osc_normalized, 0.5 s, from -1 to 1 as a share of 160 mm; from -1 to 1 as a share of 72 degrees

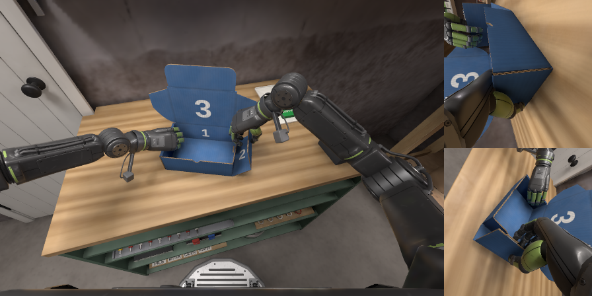R 486 -77 106, 18 -16 -97, 12 98 -14, 23, tips 15 26 124, 25 64 125, 4 63 124, -13 62 122, -28 68 110. L 545 183 28, 71 -1 -70, 2 100 0, 6, tips 13 -38 124, 21 -58 124, 4 -60 125, -13 -61 121, -27 -64 109. Base. Head 0 52. Camera 98 0 560, 62 0 -79, 0 -100 0

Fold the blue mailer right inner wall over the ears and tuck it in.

[0.018, -0.025, 0.372, 0.119, -0.011, 0.027, 0.47, 0.000, 0.025, 0.002, -0.014, -0.002, 0.000, 0.000, 0.000, 0.000, -0.002, 0.030, 0.005, 0.000, 0.020, -0.005, 0.001, 0.003, -0.001, 0.000, 0.000, 0.000, 1.00, 0.000, -0.010, 0.000, 0.001, 0.008, -0.001, 0.000, 0.000, 0.000, 0.000, 0.000, 0.000, 0.000, 0.000, 0.000, 0.000, 0.000, 0.000, 0.000, 0.000]
